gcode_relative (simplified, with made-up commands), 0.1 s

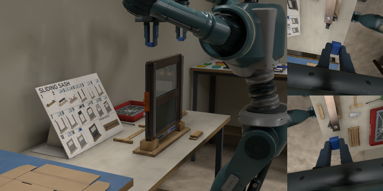R 364 -175 442, -1 -2 -100, 100 2 -1, 19. L 336 183 442, -1 1 -100, -100 -1 1, 19. Base. Camera -308 1478 558, 45 -87 -21, -89 -46 0

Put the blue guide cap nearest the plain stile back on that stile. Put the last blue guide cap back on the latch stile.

T1 G91 G1 X-0.4 Y2.7 Z-0.2 A0.0 B0.0 C0.0 S0.1
T2 G91 G1 X6.9 Y-10.5 Z-1.8 A0.0 B0.0 C0.0 S0.0
